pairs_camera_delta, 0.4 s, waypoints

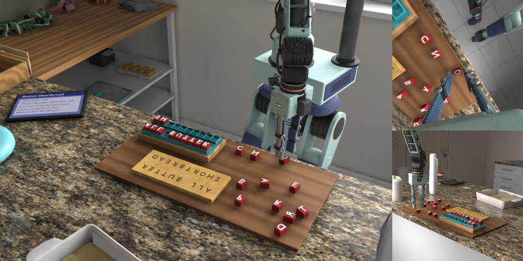R 241 47 1236, 1 83 55, 75 -37 54, 34. Base. Camera 785, -2 -83 -55

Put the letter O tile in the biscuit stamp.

position x=+1 y=+16 z=+11 rotation rx=-0.3 ry=+0.1 rz=-0.2 | base forward=+0 left=+0 turn_left=+0.0
